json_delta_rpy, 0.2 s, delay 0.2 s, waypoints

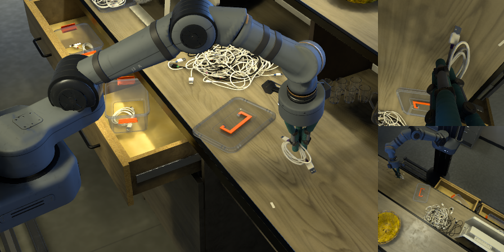R 669 -180 290, 21 17 -96, -49 -83 -25, 8. Base. Camera -123 -992 1235, 40 67 -62, 85 -53 -3

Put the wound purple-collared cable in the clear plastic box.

{"arm": {"position": {"x": -0.4, "y": -0.9, "z": 1.0}, "rotation": {"roll": -0.3, "pitch": 0.7, "yaw": 0.0}, "grip": 0.01}, "base": {"forward": 0.3, "left": 8.3, "turn_left": 1.0}}
